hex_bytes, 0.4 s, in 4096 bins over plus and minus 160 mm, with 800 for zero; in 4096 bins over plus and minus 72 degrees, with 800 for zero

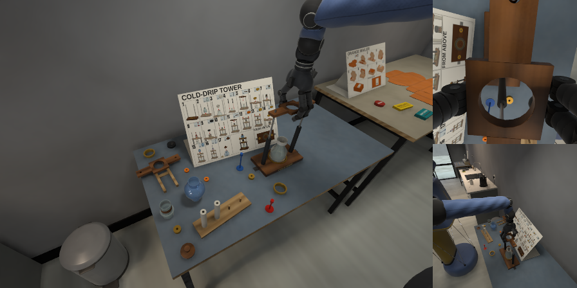R 307 468 695, 0 100 -2, 46 -2 -89, 59, tips 0 -41 176, 15 40 178, -15 41 178. Base. Head -10 43. Camera 773, 0 69 73, 100 0 0

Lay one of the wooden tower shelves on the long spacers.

8057F1B89800800800D4E80087E7F48007817EF8007827F1800800800800800
